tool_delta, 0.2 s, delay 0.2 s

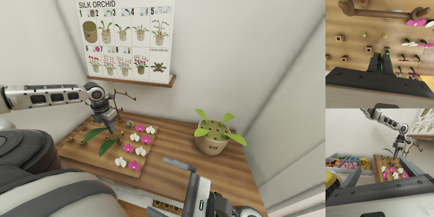R -8 340 117, -93 -2 37, 34 -42 84, 110. L -261 402 382, 1 100 4, 92 1 -40, 14. Base. Head 35 36. Camera 520, 0 59 81, 100 0 0

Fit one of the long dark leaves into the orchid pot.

R500500500 L534589476499499534486 B500500500
